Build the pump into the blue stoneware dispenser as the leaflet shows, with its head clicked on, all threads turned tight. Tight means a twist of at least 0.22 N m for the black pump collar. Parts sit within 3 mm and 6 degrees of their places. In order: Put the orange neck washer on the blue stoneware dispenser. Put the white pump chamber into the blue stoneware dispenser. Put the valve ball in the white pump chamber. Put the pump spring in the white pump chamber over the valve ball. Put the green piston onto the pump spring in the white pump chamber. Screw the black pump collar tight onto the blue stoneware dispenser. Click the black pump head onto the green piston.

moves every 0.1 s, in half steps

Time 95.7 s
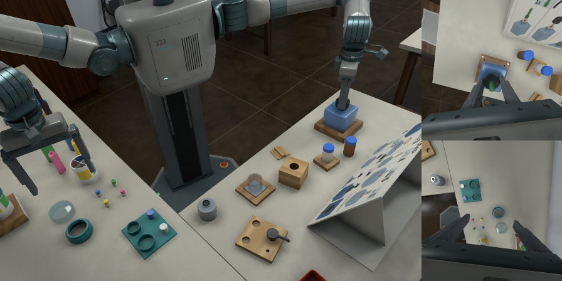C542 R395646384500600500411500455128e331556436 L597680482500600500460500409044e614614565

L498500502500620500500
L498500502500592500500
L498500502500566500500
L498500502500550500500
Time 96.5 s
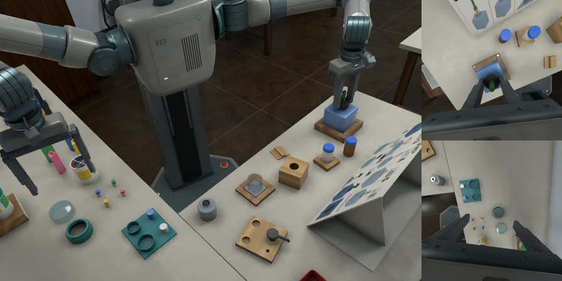C542 R395646384500600500411500455128e331556436 L597680482500600500409500459044e614615565

hold
hold
L498500504500504500500
L498500504500508500500
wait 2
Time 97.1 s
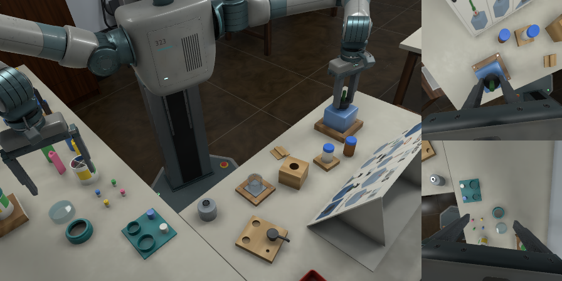C542 R395646384500600500411500455128e331556436 L596680482500600500408500461044e614615565

hold
hold
L500498502500500500500
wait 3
L500498502500500500512
hold
hold
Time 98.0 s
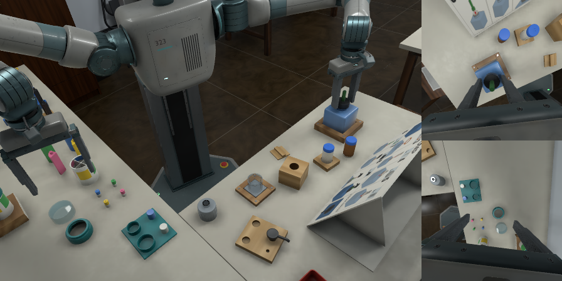C542 R395646384500600500411500455128e331556436 L597680482500600500408500461056e614615565

hold
L498492502
L498476502500502500500
L498452504
L498424504
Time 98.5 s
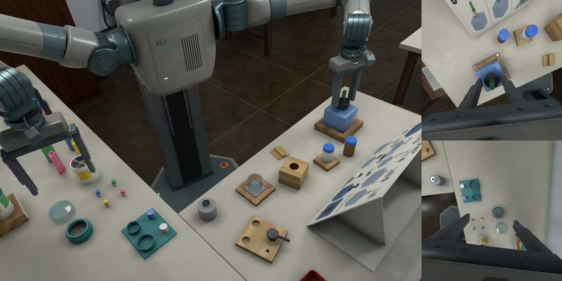C542 R395646384500600500411500455128e331556436 L597679482500600500408500462056e614614565

L494406497
L488402485
L474416465
L455440435502498500500
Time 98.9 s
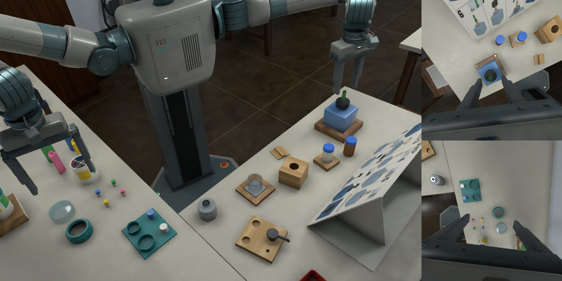C542 R395645384500600500411500455128e331556436 L595663480500600499407500462056e614611562

L438466408502496500494e512474381
L426488389500494500500e506474360
L421504384500494500500
L419512382498494500500
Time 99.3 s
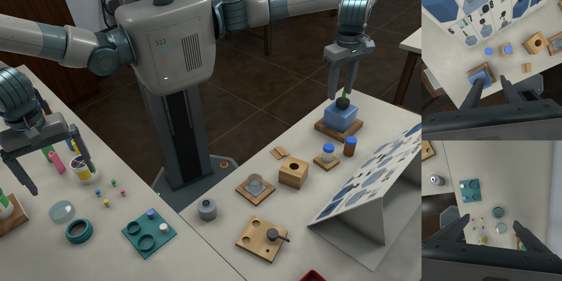C542 R395646384500600500411500455128e331555436 L585660464500600500408500460050e616607542

L419518382498494500500
L419522382498494500500
L421524382500494500500e470502356
L421524382500494502500e463502361
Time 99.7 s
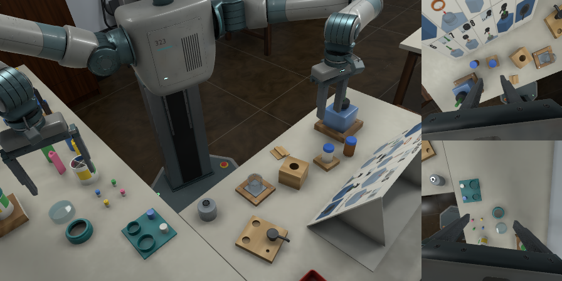C542 R395646384500600500411500455128e331555436 L574662448500600500410501457050e613607519

L421524382498492502500e457500366
L421522384498492500500
L421524384498492500500
L421522382498492500500
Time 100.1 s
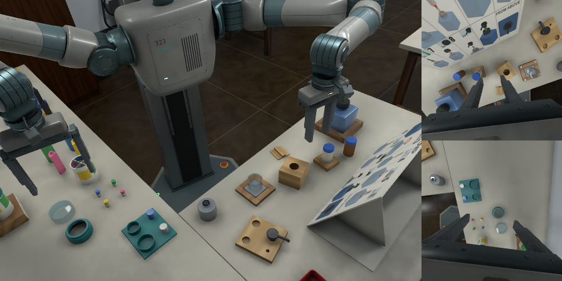C542 R395646384500600500411500455128e331555436 L561666429500600501412500453050e605607498

L421524382498492500500
L421522382498492500500
L423522383498492500500
L423522385
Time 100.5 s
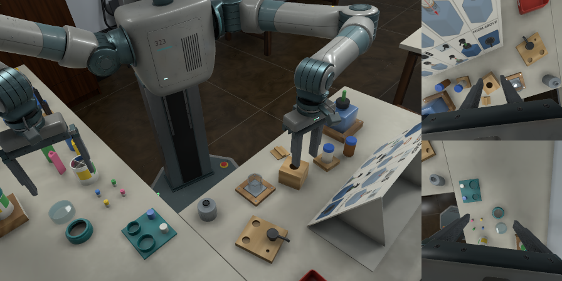C542 R395646384500600500411500455128e331555436 L547671408500600501414501449050e594609478

L423526385498494500500
L423528385496494500500
L424534385496492500500
L428544389
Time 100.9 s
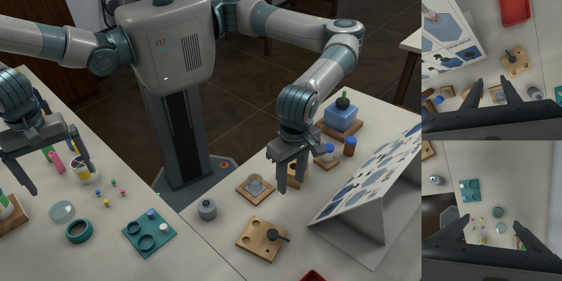C542 R395646384500600500411500455128e331555436 L535675389500600501416500446050e578611462

L433560398498494500500
L442580411498496500500
L456588431498496500500
L473584457
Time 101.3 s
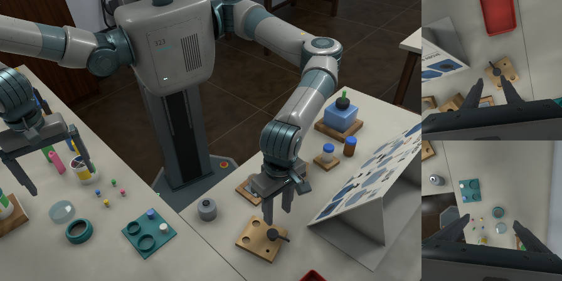C542 R395646384500600500411500455128e331555436 L525686374500600501417501444050e562617450

L488564479
L499538494
hold
hold
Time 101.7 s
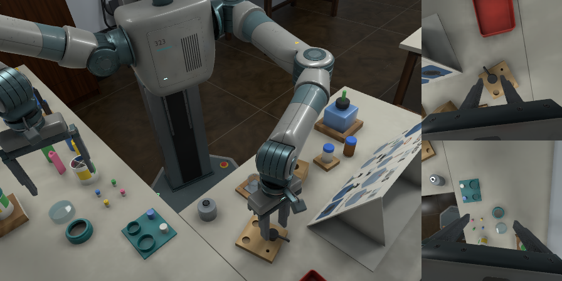C542 R395646384500600500411500455128e331555436 L523695371500600501418500443050e558622449

L502500504
hold
hold
hold
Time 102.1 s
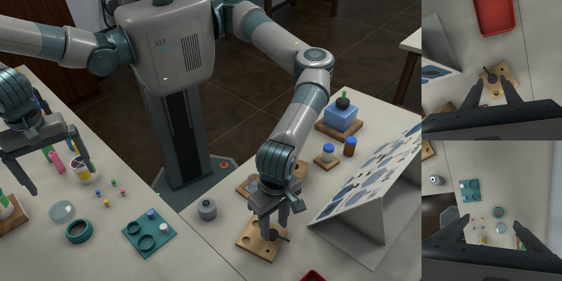C542 R395646384500600500411500455128e331555436 L523695371500600500418500443050e559622449

L500498502
L500498502
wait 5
L502498504
hold
hold
hold
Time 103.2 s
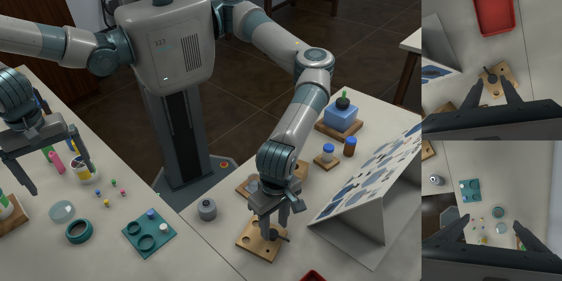C542 R395646384500600500411500455128e331555436 L523695371500600500418500443050e559622449

L500510502
L498522504
L498534504
L498534504
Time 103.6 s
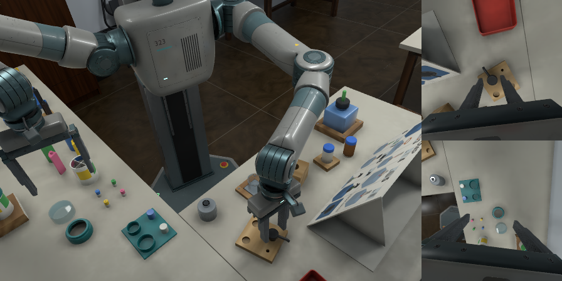C542 R395646384500600500411500455128e331555436 L523699371500600500418500443050e558624449

L500526502
hold
hold
hold
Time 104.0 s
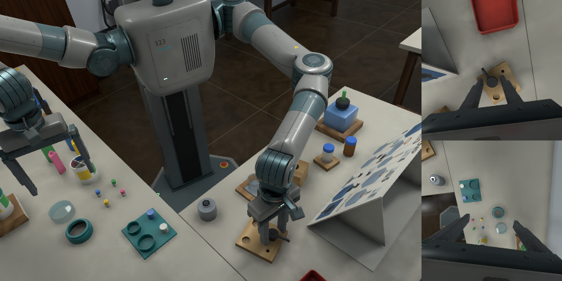C542 R395646384500600500411500455128e331555436 L523701371500600500418500443050e558626449

hold
L502498504500500500470
hold
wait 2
L500494502
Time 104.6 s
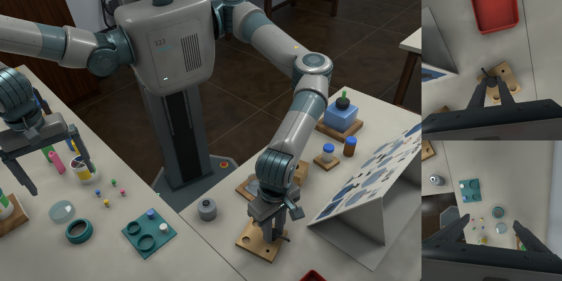C542 R395646384500600500411500455128e331555436 L523701371500600500418500443030e558626449

L500478502498496500500
L502456504498492500500
L503420508500482500500
L508388515500468500500
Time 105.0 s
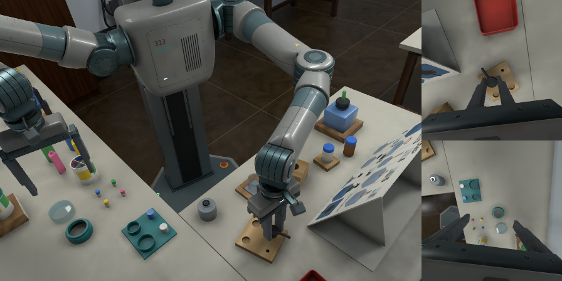C542 R395646384500600500411500455128e331555436 L523696371500600500420500440030e559623449

L515368526500456500500
L524362539500446500500
L536372558502438500500e554424538
L548386578502432502500
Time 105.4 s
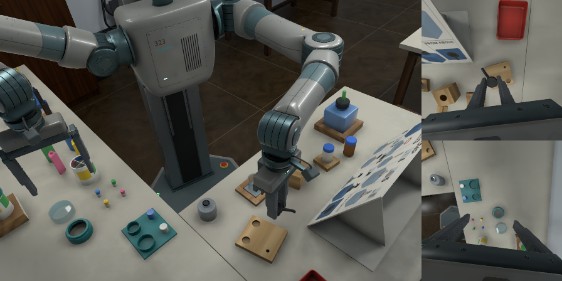C542 R395646384500600500411500455128e331555436 L526676376500600499438500421030e565611452

L559410597502428502500
L570430611502424502500
L575454621502418500500
L580474626502414500500
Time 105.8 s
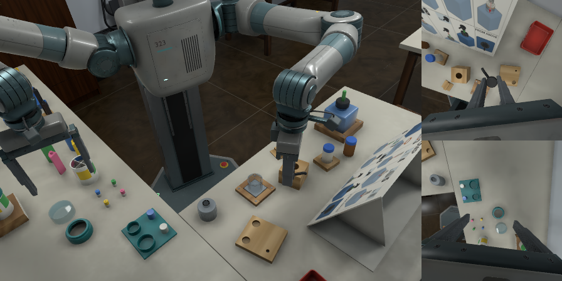C542 R395646384500600500411500455128e331556436 L536663391500600499475499403030e580603465

L580486630502412500500
L580492630502410500500
L580494630502410500500
L580494630502408500500
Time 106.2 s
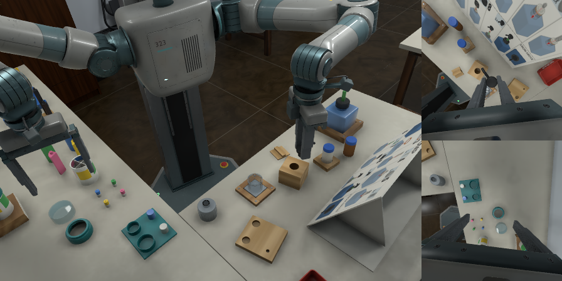C542 R395646384500600500411500455128e331556436 L548661411500600499523499403030e595602482

L582494630502408502500
L582492630502408502500
L582492630502408500500e563496638
L580492630502410500500e553496637
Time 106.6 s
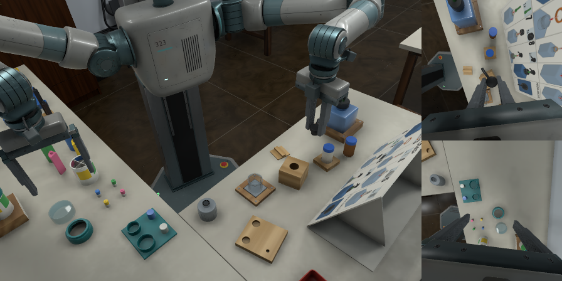C542 R395646384500600500411500455128e331556436 L561660431500600499567500426030e607602503

L578494630502412500500e545500638
L578494630502416500500e538506643
L580492630500418500500e529508648
L580492628500422500500
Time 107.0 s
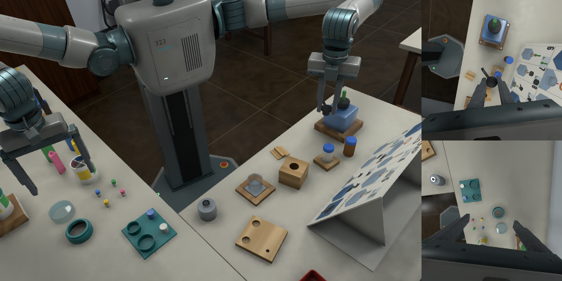C542 R395646384500600500411500455128e331556436 L572660448500600500591500459030e614602526

L580492628500428500500
L578492628502434500500
L578492628502440500500
L575492623502446500500
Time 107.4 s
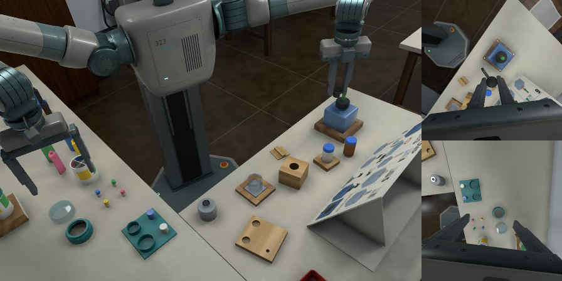C542 R395646384500600500411500455128e331556436 L587658471500600499600500501030e615605550

L563492604502458500500
L547494580502470498500
L527496547
hold
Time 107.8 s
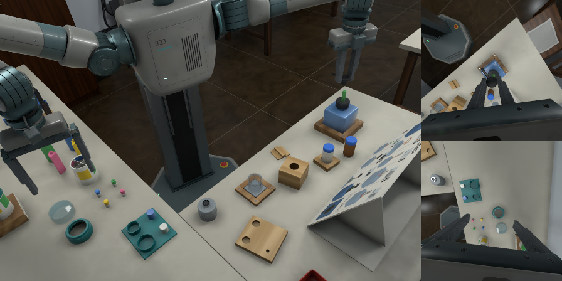C542 R395645384500600500411500455128e331556436 L595658485500600500598500521030e614609566

L503498508500498500500
hold
hold
hold
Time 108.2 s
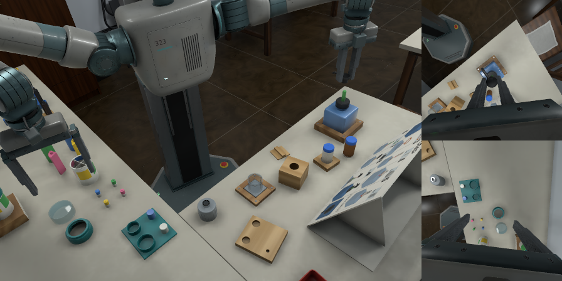C542 R395646384500600500411500455128e331556436 L596658486500600500598500522030e613609567

hold
hold
L498498500
L496498500
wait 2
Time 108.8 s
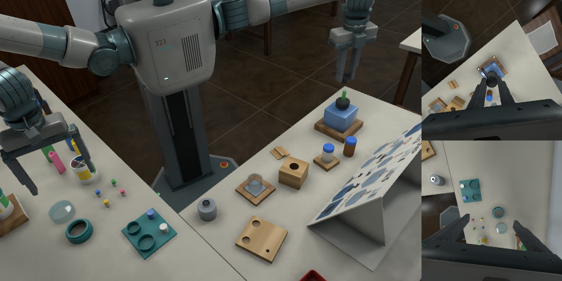C542 R395646384500600500411500455128e331556436 L596658486500600500598500522030e613609567

hold
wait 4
L501512494
L503524488
L504536482
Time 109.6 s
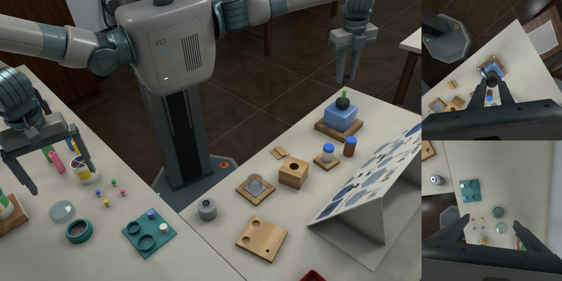C542 R395645384500600500411500455128e331556436 L596659485500600500598500522030e614609566

L504538480
L502534486
L501526492
hold
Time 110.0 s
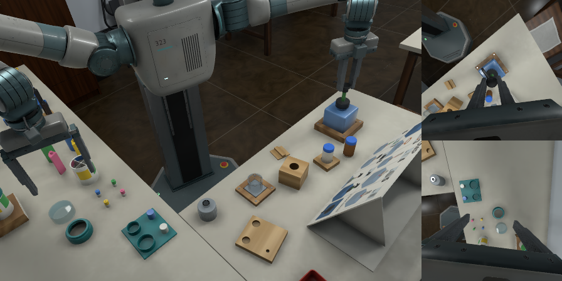C542 R395646384500600500411500455128e331556436 L596665482500600500598500522030e614610564

L500506502
hold
hold
hold
L500506502
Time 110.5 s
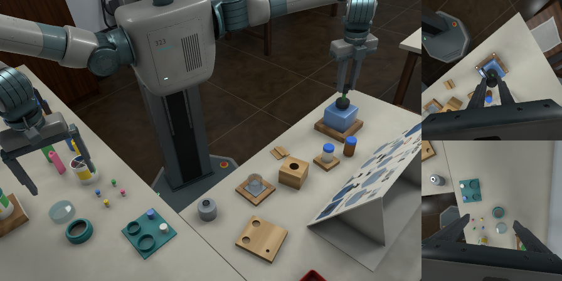C542 R395646384500600500411500455128e331556436 L596665482500600500598500522030e614610564

L498512502
L498518502
L500522504
L500524504
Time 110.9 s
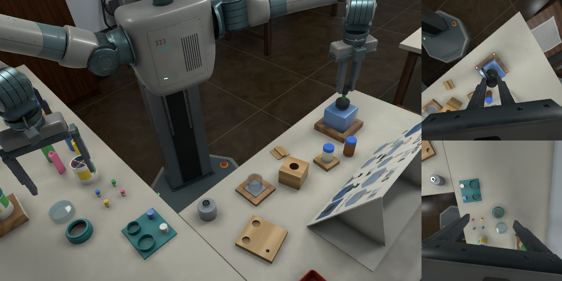C542 R395646384500600500411500455128e331556436 L596667482500600500598500522030e614611564

L500526504
hold
hold
hold
L500510502e500496502
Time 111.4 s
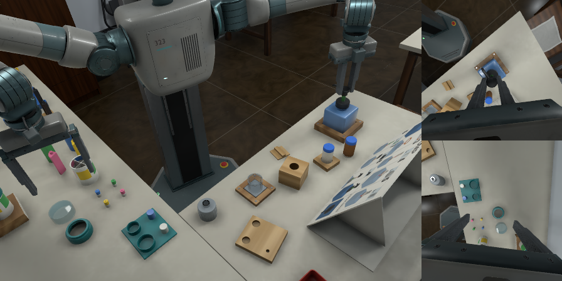C542 R395646384500600500411500455128e331556435 L596668482500600500598500522030e614611564

L500502504
L500500504
L500500504500500500520
hold
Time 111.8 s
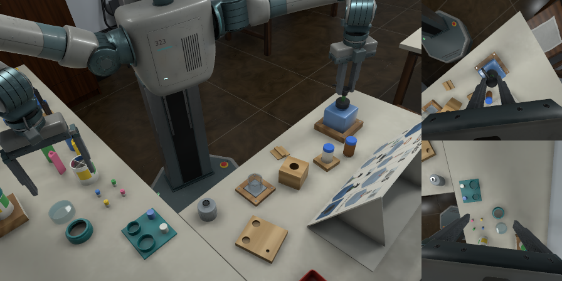C542 R395646384500600500411500455128e331556435 L596668482500600500598500522045e614610565

hold
hold
L498494502
L500482500
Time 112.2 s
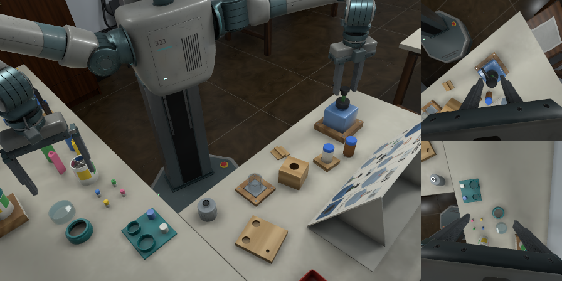C542 R395645384500600500411500455128e331556436 L596668482500600500598500522050e614610565

L500466500
L500442502
L496420504
L488400513
